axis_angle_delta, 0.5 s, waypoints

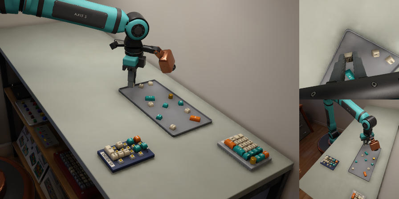R 673 -152 52, 0 0 -100, 68 73 0, 17. Camera 138 -1164 658, 45 73 -51, 87 -48 8

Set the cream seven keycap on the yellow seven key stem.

position: -10.0 -17.7 2.2; rotation: 0.00 0.00 1.00 29.3; gripper: 0.0
